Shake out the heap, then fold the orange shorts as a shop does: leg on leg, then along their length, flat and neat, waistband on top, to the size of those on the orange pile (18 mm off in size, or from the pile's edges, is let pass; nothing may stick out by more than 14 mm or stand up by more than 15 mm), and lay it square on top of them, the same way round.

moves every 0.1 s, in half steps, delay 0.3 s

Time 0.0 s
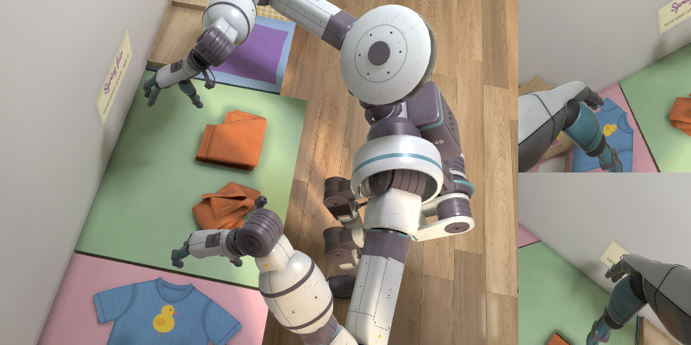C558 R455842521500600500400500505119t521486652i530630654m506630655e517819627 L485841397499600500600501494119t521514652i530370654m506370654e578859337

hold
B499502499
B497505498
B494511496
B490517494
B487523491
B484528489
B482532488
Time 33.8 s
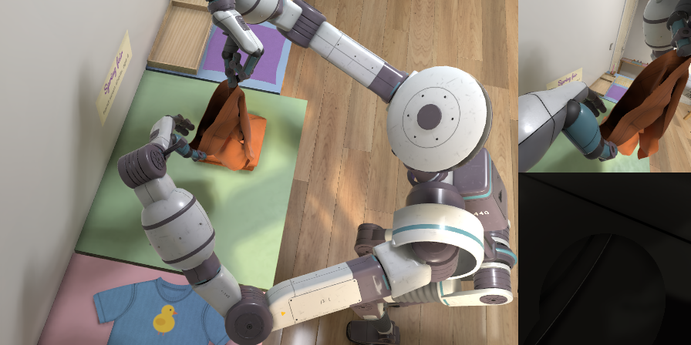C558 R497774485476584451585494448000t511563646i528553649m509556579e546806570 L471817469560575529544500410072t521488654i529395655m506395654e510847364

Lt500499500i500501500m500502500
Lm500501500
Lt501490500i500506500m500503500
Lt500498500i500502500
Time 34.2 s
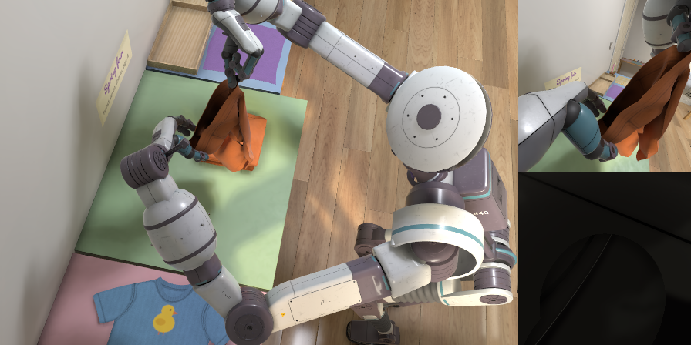C558 R497774485476584451585494448000t511563646i528553649m509556579e546806570 L473819470560574529544500410074t521489654i529395655m506395654e510849364

Lt500494500i500504500m500503500
Lt499503500i500499500m500501500
Lt499500500i500501500m500501500
Lt500499500i500501500
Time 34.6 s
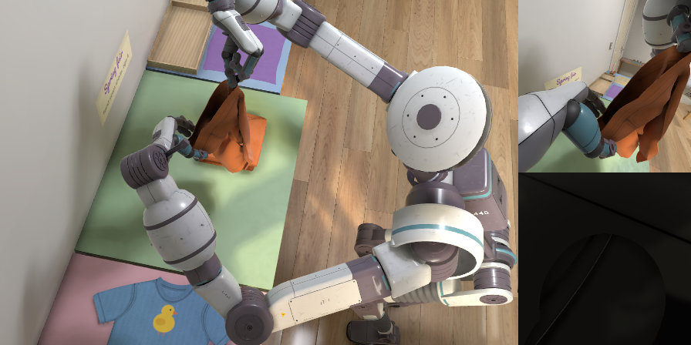C558 R497774485476584451585494448000t511563646i528553649m509556579e546806570 L473819470560574529544500410065t522484654i529399655m506398654e510849364

Lt500493499i500505499m500502499
Lt501489498i500508499m500504499
Lt501485498i500510499m500506499
Lt501485498i500511499m500508500
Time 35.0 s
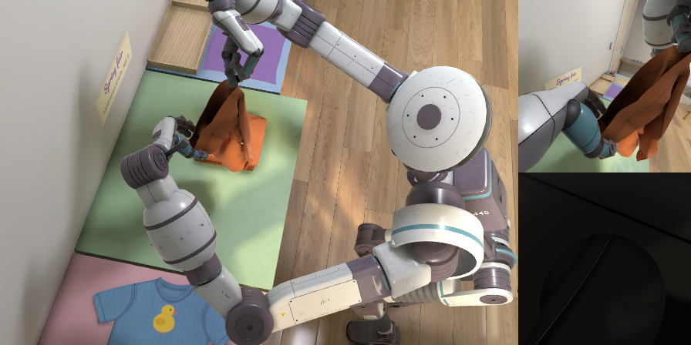C558 R497774485476584451585494448000t511563646i528553649m509556579e546806570 L473819470560574529544500410063t521483654i529400655m506399654e510849364

Lt500488498i500509499m500507500
Lt500494499m500506500
Lt500500501i500502500m500504500
Lt499503502
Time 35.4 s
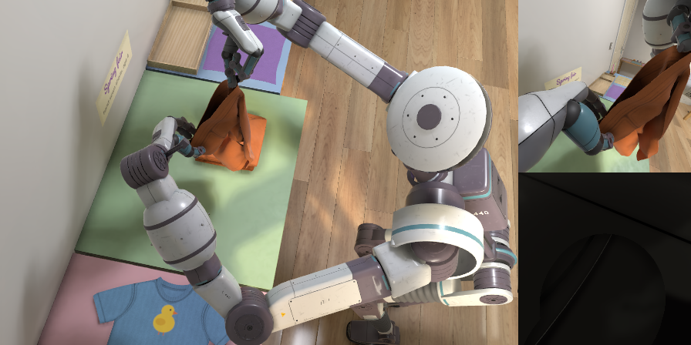C558 R497774485476584451585494448000t511563646i528553649m509556579e546806570 L473819470560574529544500410036t523466651i529413653m506406653e510849364

Lt500502501m500502500
Li500501501m500502501
Lt500499500i500502501m500503501
Lt500493499i500505500m500504500
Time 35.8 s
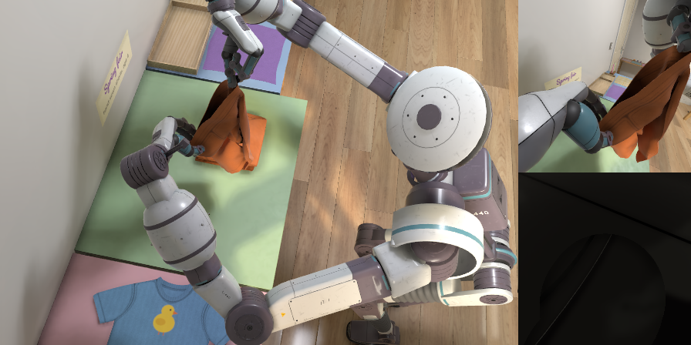C558 R497774485476584451585494448000t511563646i528553649m509556579e546806570 L473819470560574529544500410031t522465652i529416653m506411653e510849364

Lt501488497i500509498m500506498
Lt501483496i500512497m500508498
Lt501484495i500512496m500508498
Lt501486496i500510497m500507499
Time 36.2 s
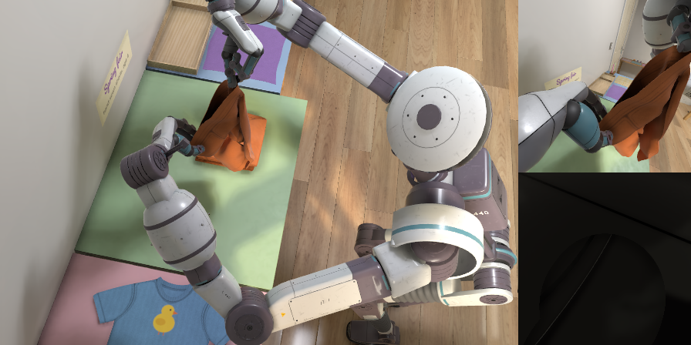C558 R497774485476584451585494448000t511563646i528553649m509556579e546806570 L473819470560574529544500410023t522461652i529420654m506415654e510849364

Lt501488496i500509497m500506499
Lt501487495i500510497m500505499
Lt501487495i500512496m500504499
Lt502485494i500514496m500504499
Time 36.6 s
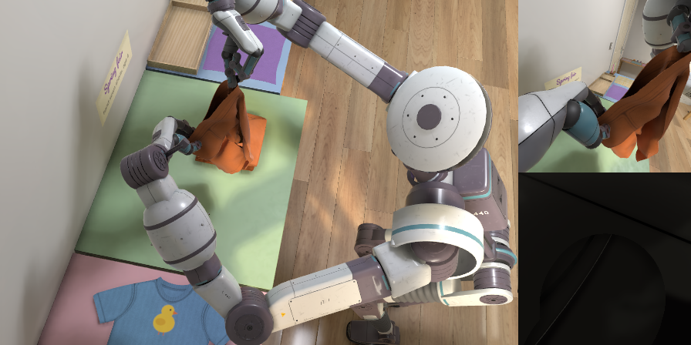C558 R497774485476584451585494448000t511563646i528553649m509556579e546806570 L473819470560574529544500410001t523448649i529428652m506425652e510849364

hold
Lt502484494i499515495m500504500
Lt502483494i499515495
Li499516494m500504499
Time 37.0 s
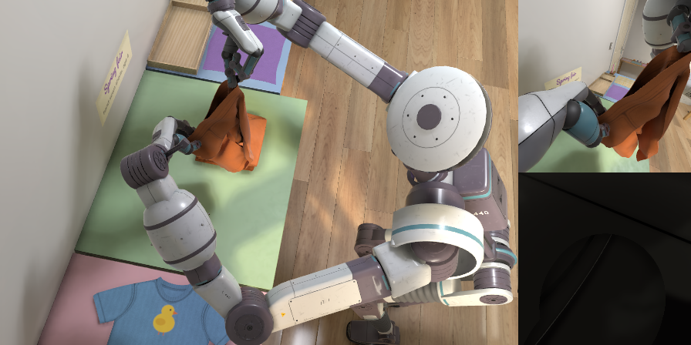C558 R497774485476584451585494448000t511563646i528553649m509556579e546806570 L473819470560574529544500410000t522447649i530429653m506430651e510849364

Lt503482493i500517494m500505499
Lt503481492i500518493
hold
Lt502480492i498519493m501505498
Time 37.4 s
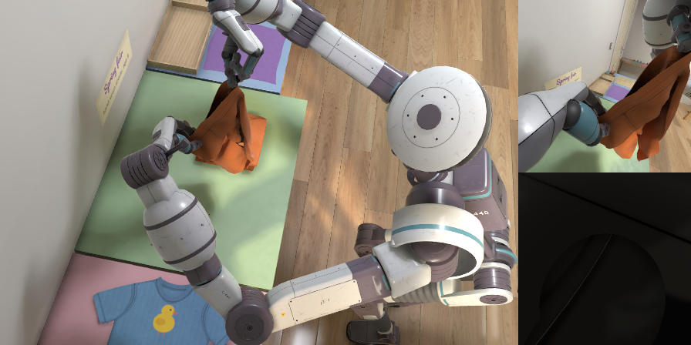C558 R497774485476584451585494448000t511563646i528553649m509556579e546806570 L473819470560574529544500410000t522447650i530428653m506431652e510849364

hold
hold
Lt503479491i500520492m500505498
Lm500506498
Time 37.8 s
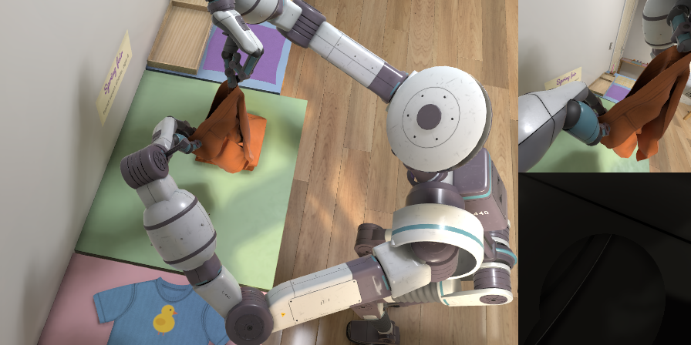C558 R497774485476584451585494448000t511563646i528553649m509556579e546806570 L473819470560574529544500410000t522447650i530429654m506432652e510849364

hold
Li498520492
Lt502478490
hold
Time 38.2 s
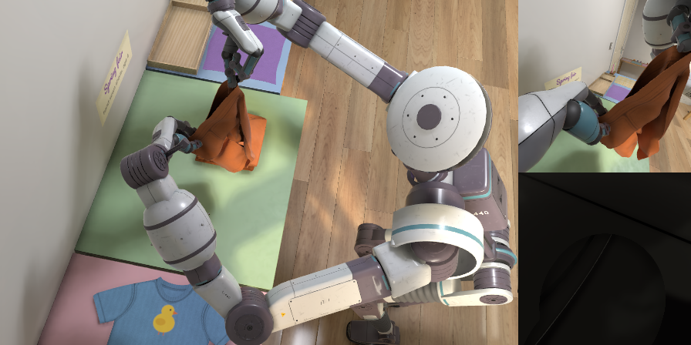C558 R497774485476584451585494448000t511563646i528553649m509556579e546806570 L473819470560574529544500410000t523447651i531429654m506433653e510849364

R498500501 L498500496498498501500
R496504500 L497500488497496503500
R494506501499498503500 L495498480498492505500
R493506499 L493498475497488508500
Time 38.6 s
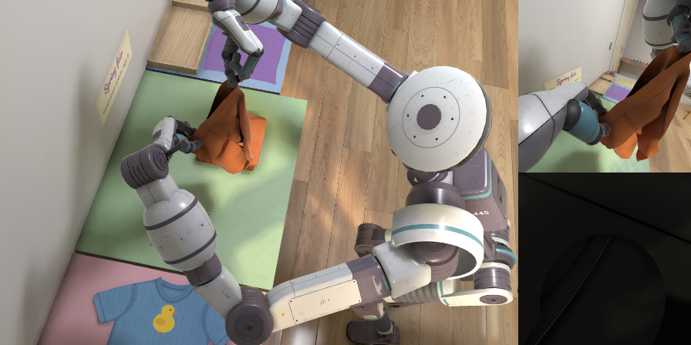C558 R497774485476584451585494448000t511563646i528553649m509556579e546806570 L473819470560574529544500410000t522447651i530429654m506434653e510849364

R492506502 L492498473495488509500
R490508502500498500500 L494496472495488509500
R488510503498498501500 L493496470495486509500
R487512501499498503500 L494494468496484511500
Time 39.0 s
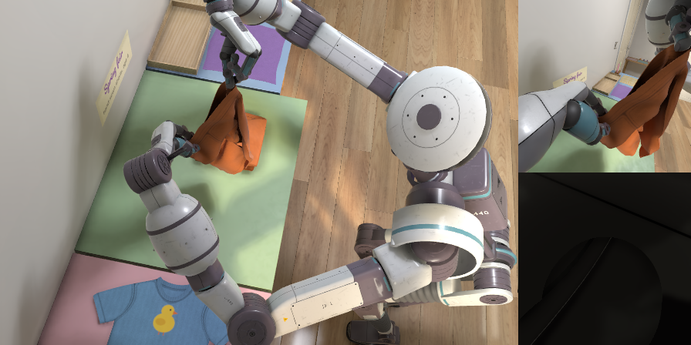C558 R496775485475583451586495449000t511563646i528553649m509556579e545807570 L471819466555577531549500413000t522447651i530429654m506434653e511848360

R487512501499498503500 L493494466494484511500
R488510503 L495492465494484511500
R488510503499498503500 L493490466494482511500
R488512503499496503500 L493488466494482511500
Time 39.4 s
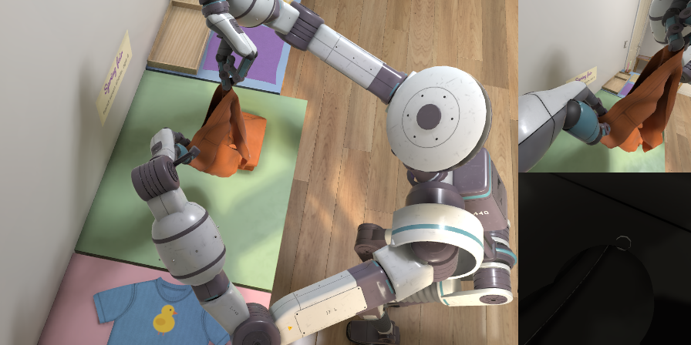C558 R494777485475583450587496450000t511563646i528553649m509556579e545808569 L469818460546582534558501418000t522447651i530429654m506434653e513847353

R487512501 L496486467492482512500e516480459
R486512502499496503500 L497486466492482512500e519478456
R486512502 L497484466493480514500e520480458
R486512502499498503500 L498482468493480514500
